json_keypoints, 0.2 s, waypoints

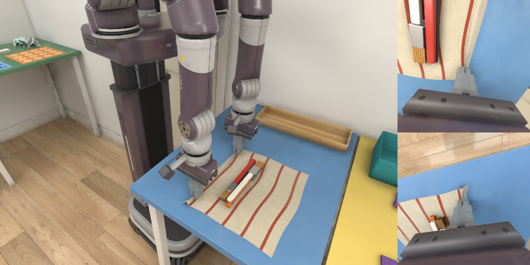R 365 -220 18, 0 0 -100, -100 -8 0, 2. L 344 8 16, 0 0 -100, -100 -9 0, 2. Base. Camera 657 -536 518, -55 61 -58, 74 67 0
{"right": {"points": [365.3, -220.4, 138.0, 376.1, -219.5, 18.0, 354.2, -221.1, 18.0]}, "left": {"points": [343.9, 7.4, 136.5, 332.9, 6.6, 16.5, 354.5, 8.5, 16.5]}, "base": [0.0, 0.0, 0.000]}

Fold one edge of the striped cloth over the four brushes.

{"right": {"points": [358.4, -221.3, 142.8, 369.9, -220.5, 22.8, 345.7, -222.3, 22.9]}, "left": {"points": [337.6, 7.5, 142.8, 327.4, 6.8, 22.8, 347.3, 8.5, 22.8]}}
